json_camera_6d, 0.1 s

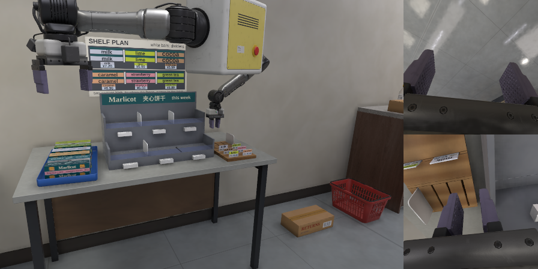R 75 -52 1629, -3 97 25, -91 8 -41, 26. L -325 -114 658, -3 97 25, 61 -18 77, 94. Base. Camera 529, 3 -97 -25
{"right": {"position": [0.075, -0.052, 1.629], "rotation": [0.417, 0.243, -0.876, -0.908, 0.079, -0.411], "gripper": 0.026}, "left": {"position": [-0.325, -0.114, 0.658], "rotation": [-0.790, -0.177, 0.586, 0.612, -0.184, 0.769], "gripper": 0.094}, "base": [0.000, 0.000, 0.000]}

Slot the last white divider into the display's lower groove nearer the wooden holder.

{"right": {"position": [0.116, -0.060, 1.667], "rotation": [0.417, 0.243, -0.876, -0.909, 0.081, -0.410], "gripper": 0.026}, "left": {"position": [-0.325, -0.114, 0.658], "rotation": [-0.790, -0.177, 0.587, 0.612, -0.183, 0.769], "gripper": 0.094}, "base": [0.000, 0.000, 0.000]}
